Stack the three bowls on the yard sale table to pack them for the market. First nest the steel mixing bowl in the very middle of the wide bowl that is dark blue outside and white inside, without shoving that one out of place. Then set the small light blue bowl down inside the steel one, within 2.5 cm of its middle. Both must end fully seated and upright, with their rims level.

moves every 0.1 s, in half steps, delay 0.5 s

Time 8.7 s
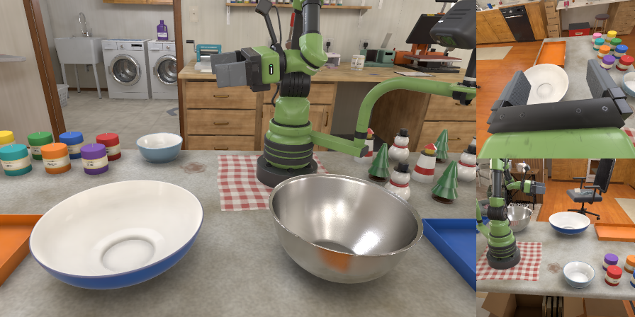C524 R486520401402511484484494598094

hold
R505506497501498497500
R512518493502494492500
R524534486503488482500
R539550480504484472492
R553560476502480464500
R563564477502478460485
R571564482501476458500
R577562485502476455492
R580558490502478455500
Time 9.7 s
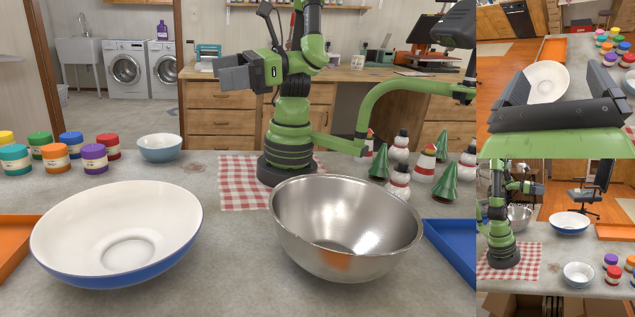C524 R488523400403516482480494598094

R584556493501480453491
R587556498501482453500
R589556502502482452494
R590558508507484452500
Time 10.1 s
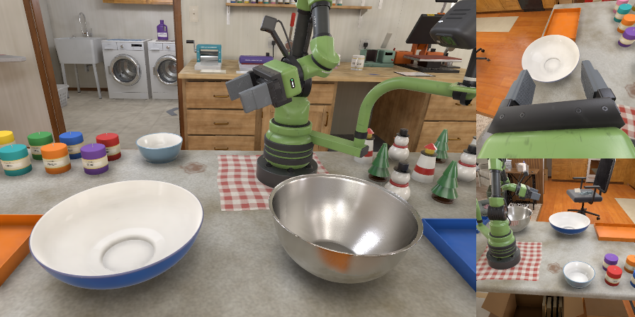C524 R498533396412536470468498595077

R590562512511486452500
R585570520516492456500
R579580524523496459500
R561578525525500467500
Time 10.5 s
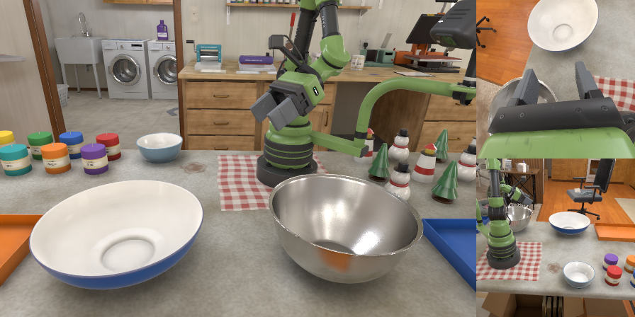C524 R512543395428558461457508590060

R541566523523502475500
R522546515515504486500
hold
hold
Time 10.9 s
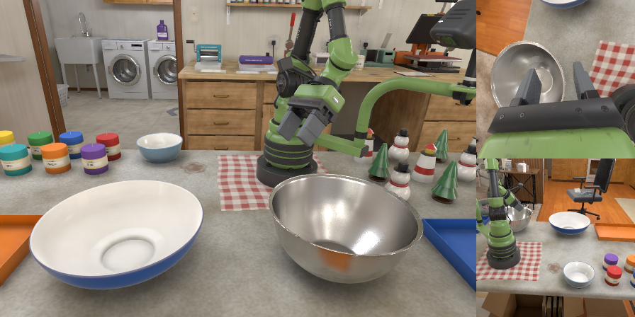C524 R527554396450576459453516587054

R501502502502500499500
hold
hold
hold
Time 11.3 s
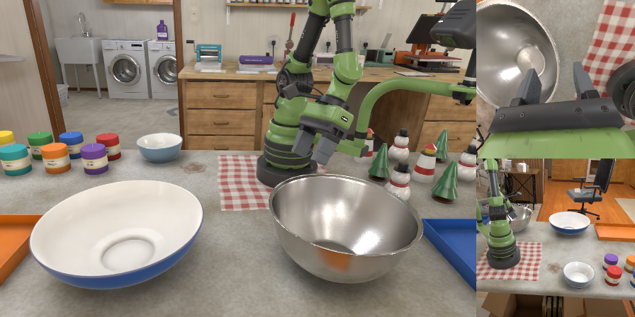C524 R535565400462587470456512589054

R495512496
R491526492500500500495
R483542487
R479554484500500500492
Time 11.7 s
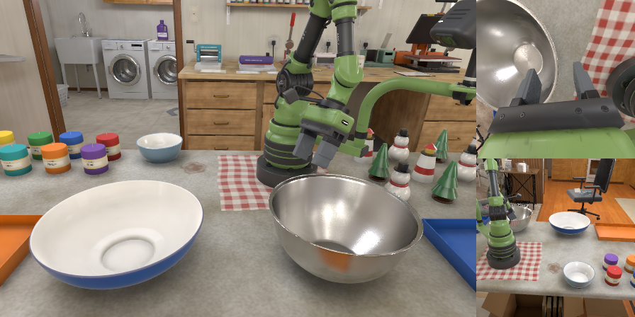C524 R536566401463588471457511589054

R477556484
R479550484
R484540488
R488530491
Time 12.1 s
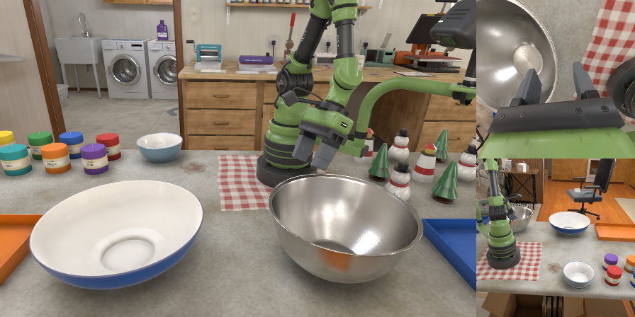C524 R535568400463588472457510589054

R494518494
hold
R499502498
R500500500500500500460
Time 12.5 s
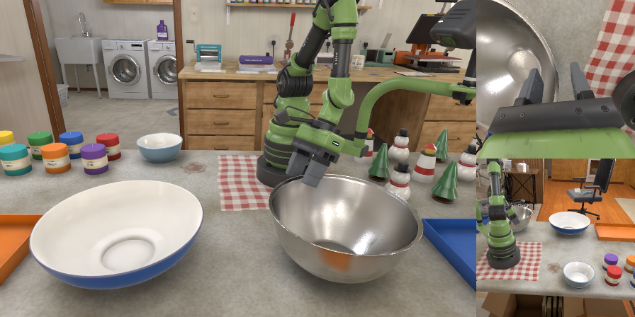C524 R531577397463588472457510590046

R500500500500500500460
R500500500500500500460
hold
hold
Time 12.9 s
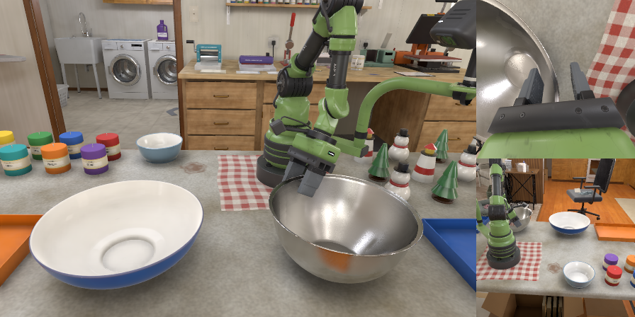C524 R530581396463588472457510590046

hold
hold
hold
hold
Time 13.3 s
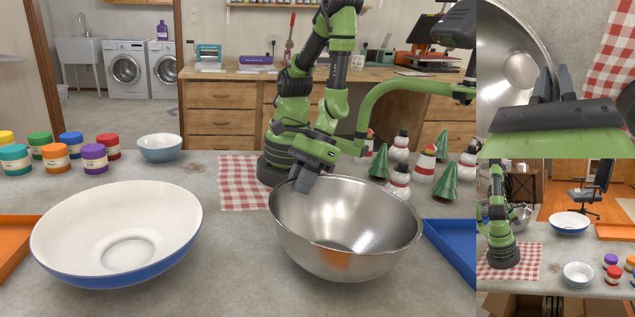C524 R530581396463588472457510590015

R501494497
hold
R501494497
hold
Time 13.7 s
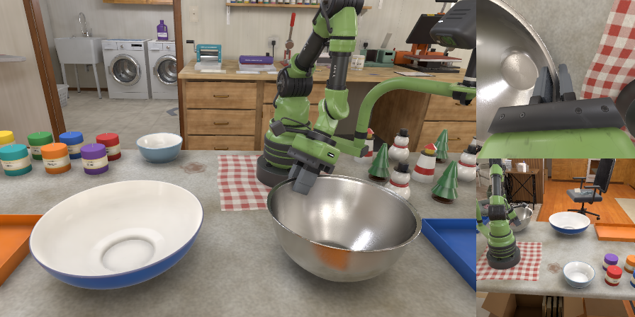C524 R530582396462588473457509590014

hold
R501480497
R495460496
R483434494497502499500
R467412491497508499500
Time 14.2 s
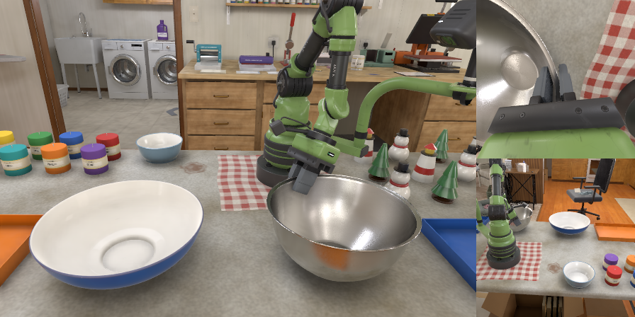C524 R530581396462588473457509590014

R447402489497516499500
R430400487497522499500
R414410488497530499500
R402418487497534499500
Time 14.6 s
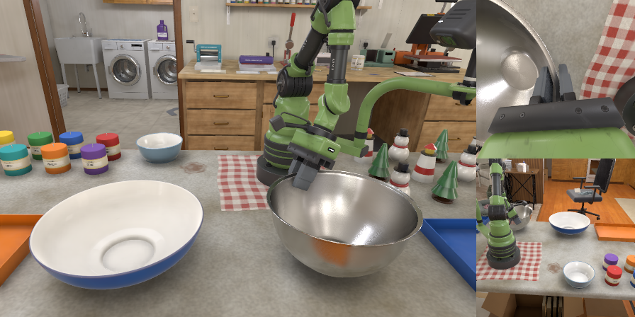C524 R529577396462589473456509590014

R393430491496538500500
R386442495496540500500
R382454499497542502500
R376464502498544501500
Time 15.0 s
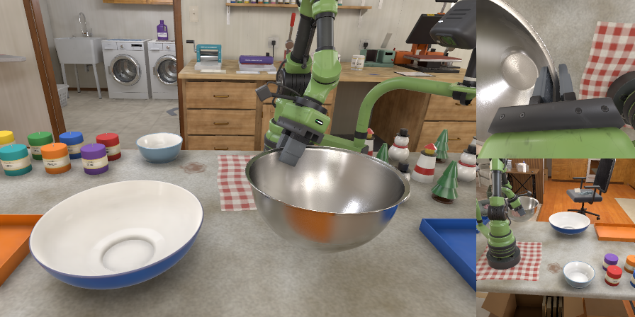C524 R520562394460589477465509593014

R374476506498544501500
R372488510497544502500
R374502513497542502500
R376518514498538504500
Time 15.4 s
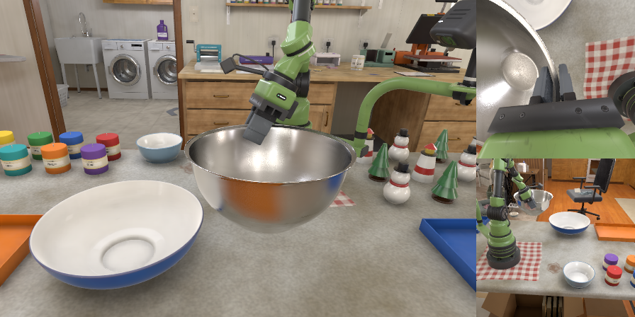C524 R501551393456589486488510599014

R386534515499534503500
R399548513499528503500
R423550508497522502500
R447546505497514502500
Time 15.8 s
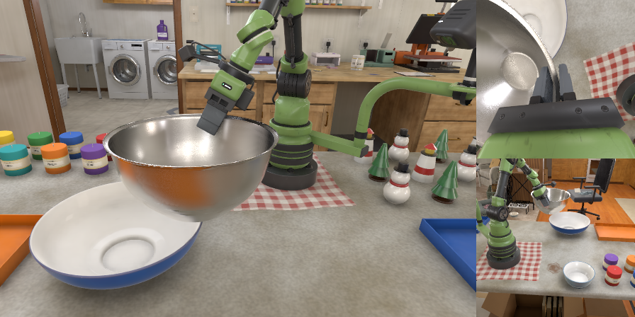C524 R480547394454589498514509599014

R472530500
hold
R496504498
hold
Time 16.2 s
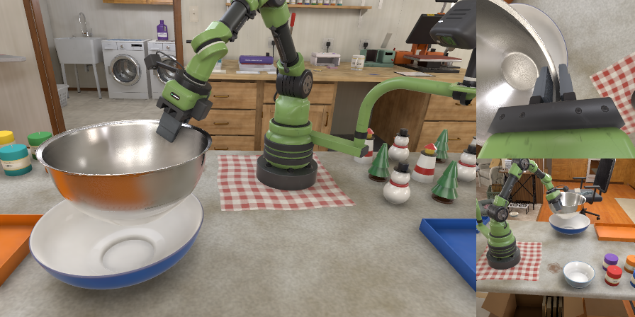C524 R462553396455589508533509594014

hold
R500498500497502502500
R500502500
R502516499
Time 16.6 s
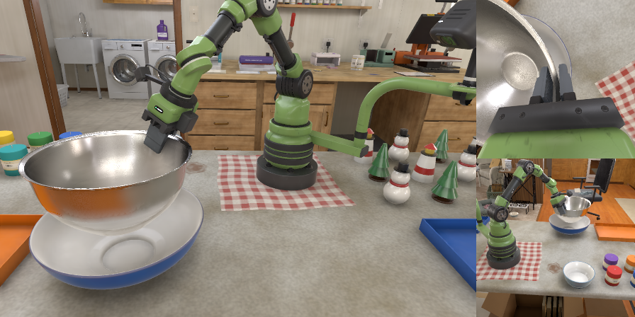C524 R457558397455589509538509592014

R502538499501500502500
R502560499503498501500
R502574499503498501500
R502572499
R502560499500500500500
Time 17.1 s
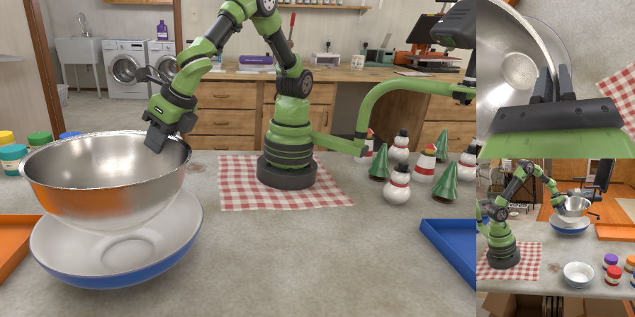C524 R457558397454588509538510592014

R502544499
R502530499
hold
R499508498500500500513
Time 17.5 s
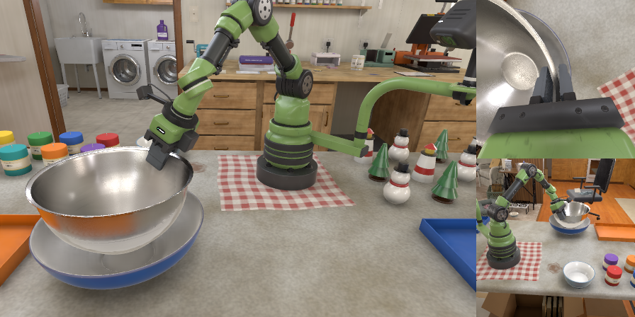C524 R457569397454588511538508592014

R499502498
hold
hold
hold
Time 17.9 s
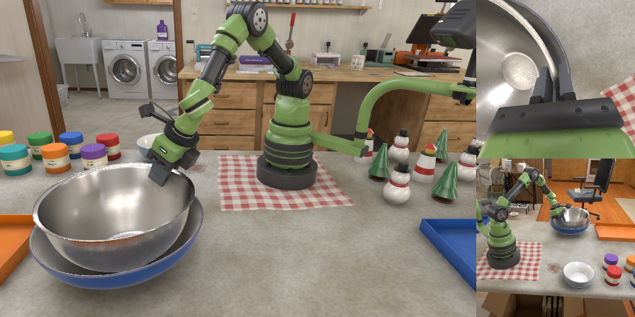C524 R457577397454588512538507592014

hold
hold
hold
R499502503
R499504503
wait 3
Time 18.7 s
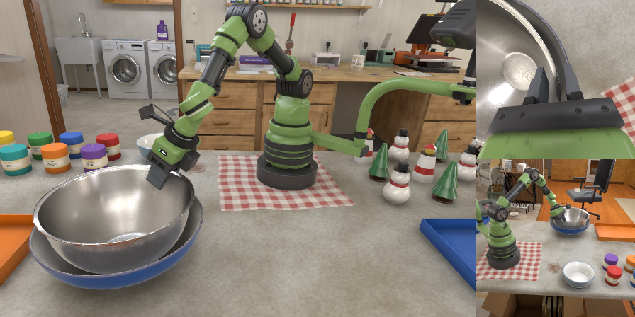C524 R457577397454588512538507592027

R508484498
R517466497
R526440506498504501500
R529426522497510499500
R513432557496520500500
